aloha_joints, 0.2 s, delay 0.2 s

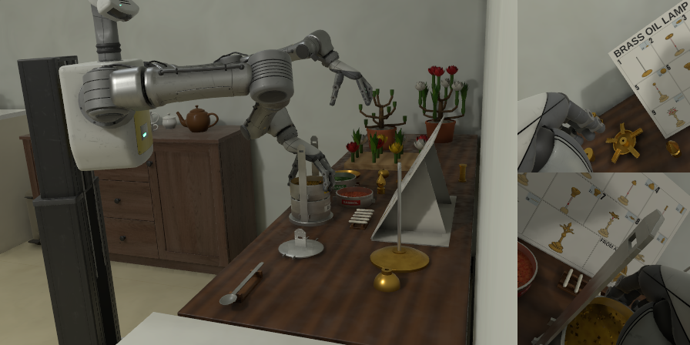R joints 92 26 -102 111 60 -93 145, 598 1 104, 2 -2 -100, 81 -59 2, 104, tips 8 -18 129, 27 106 134, 7 110 134, -12 107 130. L joints 71 63 -53 89 76 -67 23, 776 310 300, 0 0 -100, -94 34 0, 104, tips 9 10 133, 25 -112 135, 7 -113 135, -11 -113 131. Torso joints 680. Base. Camera 420 -1460 531, 1 97 -25, 100 -3 -7
[1.244, 1.092, -0.931, 1.560, 1.320, -1.163, 0.400, 1.00, 0.009, 0.010, 0.133, 0.025, -0.112, 0.135, 0.007, -0.113, 0.135, -0.011, -0.113, 0.131, 1.604, 0.462, -1.779, 1.944, 1.042, -1.619, 2.533, 1.00, 0.008, -0.018, 0.129, 0.027, 0.106, 0.134, 0.007, 0.110, 0.134, -0.012, 0.107, 0.130, 0.680, 0.000, 0.000, 0.000]

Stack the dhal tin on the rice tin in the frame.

[1.244, 1.091, -0.931, 1.560, 1.320, -1.162, 0.400, 1.00, 0.009, 0.010, 0.133, 0.025, -0.112, 0.135, 0.007, -0.113, 0.135, -0.011, -0.113, 0.131, 1.595, 0.461, -1.785, 1.940, 1.030, -1.614, 2.535, 1.00, 0.008, -0.017, 0.130, 0.027, 0.106, 0.134, 0.007, 0.109, 0.134, -0.012, 0.106, 0.130, 0.680, 0.000, 0.000, 0.000]
